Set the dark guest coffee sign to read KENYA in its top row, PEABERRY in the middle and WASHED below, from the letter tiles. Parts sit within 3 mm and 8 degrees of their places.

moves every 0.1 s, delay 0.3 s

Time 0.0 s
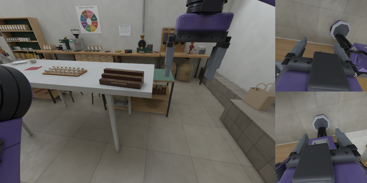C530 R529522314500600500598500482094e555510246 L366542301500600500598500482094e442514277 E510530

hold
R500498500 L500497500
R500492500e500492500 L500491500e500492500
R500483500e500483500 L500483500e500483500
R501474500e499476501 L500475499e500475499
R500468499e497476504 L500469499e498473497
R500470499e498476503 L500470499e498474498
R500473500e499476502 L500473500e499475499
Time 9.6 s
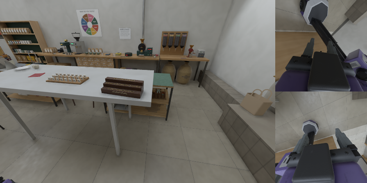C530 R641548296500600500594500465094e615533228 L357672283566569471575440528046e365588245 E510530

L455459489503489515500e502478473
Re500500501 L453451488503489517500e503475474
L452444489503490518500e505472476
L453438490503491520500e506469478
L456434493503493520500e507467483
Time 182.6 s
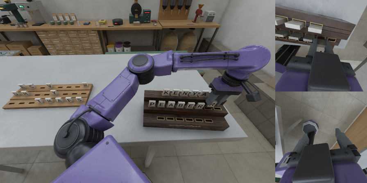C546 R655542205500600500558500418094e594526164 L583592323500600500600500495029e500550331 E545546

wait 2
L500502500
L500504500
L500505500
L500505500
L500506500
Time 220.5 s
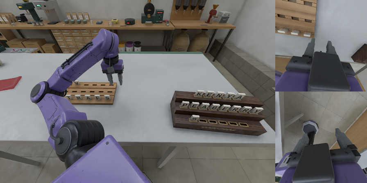C546 R655542205500600500558500418094e594526164 L464591356502600499600498498042e399578321 E545546

L442513492
L443508492500499501500
L450505492500499501500e489498460
L460506494e492497467
L474507496500499501500e496497479
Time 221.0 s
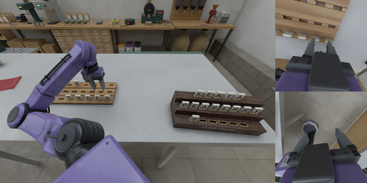C546 R655542205500600500558500418094e594526164 L438600355501600500600499499042e389586300 E545546

L485508498e499501488
L493506500
hold
hold
hold
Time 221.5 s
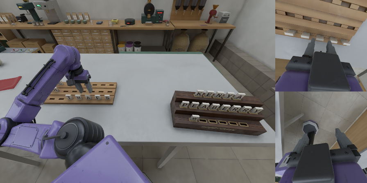C546 R655542205500600500558500418094e594526164 L422603352500600500600500500042e386586287 E545546

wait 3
L501511498
L501521497e502512492
L501525497e502512490
L500520499e501508492
L500514500e501505495
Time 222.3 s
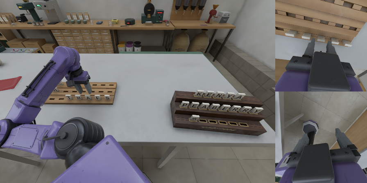C546 R655542205500600500558500418094e594526164 L421605352500600500600500500042e386587286 E545546

L500509500e500502496
hold
hold
hold
L500500500500500500472
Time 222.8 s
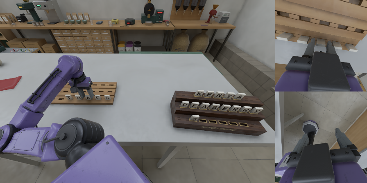C546 R655542205500600500558500418094e594526164 L421613351500600500600500500042e386591282 E545546

hold
L500500500
hold
L500499500
L500493500
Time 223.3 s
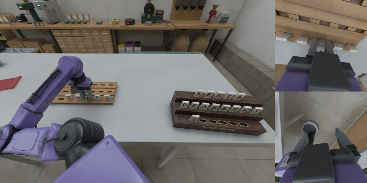C546 R655541205500600500558500418094e594526164 L421614351500600500600500500029e386591282 E545546

L501484500e496480502
L505470501500501500500e494467506
L511460502e495460512
L526459505e498462523
L541465507500501500500
L555478510
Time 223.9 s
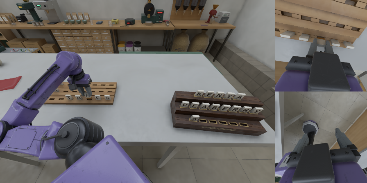C546 R655542205500600500558500418094e594526164 L422607352500600500600500500029e385585283 E545546

L561488511
L565496509500501499500
L565498506
L566498501500501499500
L566498497500501499500
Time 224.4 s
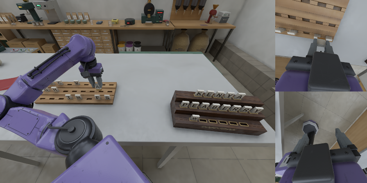C546 R655541205500600500558500418094e594526164 L443594355499600500600501499029e387570298 E545546

L565499491
L565499487500501499500
L563498482
L562496478500501499500e548506542
L561494475e551503538
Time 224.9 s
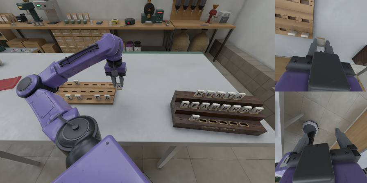C546 R655541205500600500558500418094e594526164 L472594355499600500600501497029e399567321 E545546

Re501499498 L560492474500502499500e553495534
L560490473e555488528
L559487473e554479522
L558485473501501500500e554470516
L557483474e554463509
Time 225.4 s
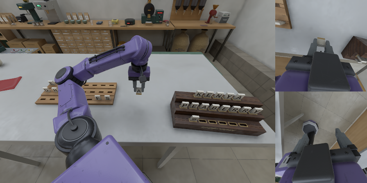C546 R655542205500600500558500418094e594527163 L500593344500600499600500495029e420570340 E545546

L557482474e554464504
L558482474500501499500e555467499
L559484474e556469494
L559487474e557476491
L559491474501501498500e558483488
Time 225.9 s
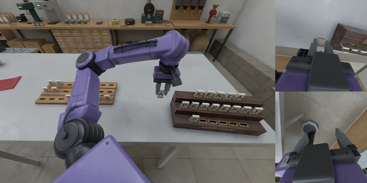C546 R655542205500600500558500418094e594526164 L527585332499600500600501494029e446556347 E545546

L559495474e558489485
L560500474e558493481
L558506474500501499500e557500479
L553519477e550509481
L544531481e541518486
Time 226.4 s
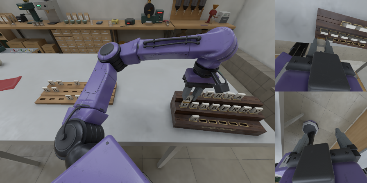C546 R655542205500600500558500418094e594526164 L553581320499600500600501492029e472546343 E545546

L530539488501501499500e527522493
L517538494e515522499
L507530499e506518502
L502520500500501499500
L500510500
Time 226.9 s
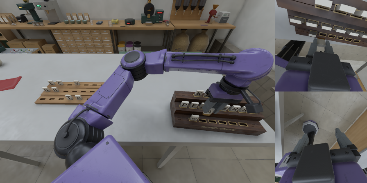C546 R655542205500600500558500418094e593526164 L573592311499600500600501491029e493550335 E545546

L500504500
hold
hold
hold
hold
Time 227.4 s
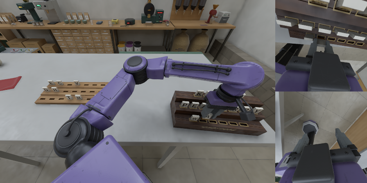C546 R655542205500600500558500418094e594526164 L575599311500600500599500490029e495555336 E545546

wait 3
L500501500
L500503500
L500506500
L500507500
L500507500
L499506501
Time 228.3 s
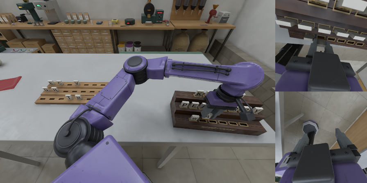C546 R655542205500600500558500418094e594526164 L575599311500600500599500490029e495555336 E545546

L499506501
L500506500
L500506500
L500506500
L500506500
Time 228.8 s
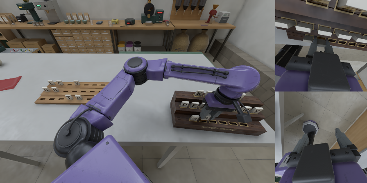C546 R655542205500600500558500418094e594526164 L575602311500600500599500490029e495556336 E545546

L500506500
L500505500
hold
hold
hold
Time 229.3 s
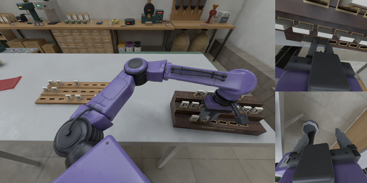C546 R655542205500600500558500418094e594526164 L575605311500600500599500490029e495557336 E545546

L500502501500500500510
L500502500500500500507
hold
hold
L499496500e501501500
L499489500e499498500
